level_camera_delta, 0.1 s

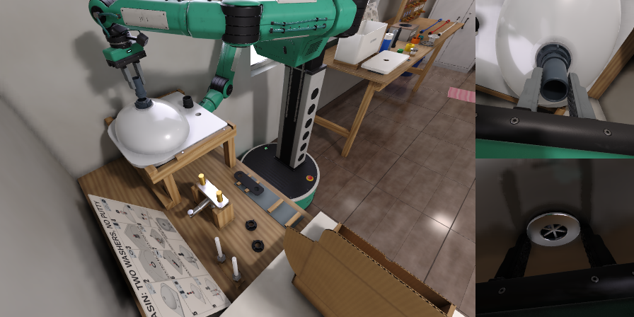R -368 458 722, -30 -90 -33, -74 0 67, 62. L -360 331 716, 1 100 0, -56 1 -83, 30. Base. Camera 751, -3 70 71, 100 5 0

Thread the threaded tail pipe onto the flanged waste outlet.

R500496500500500500488 L499500502500500501490 B500500500
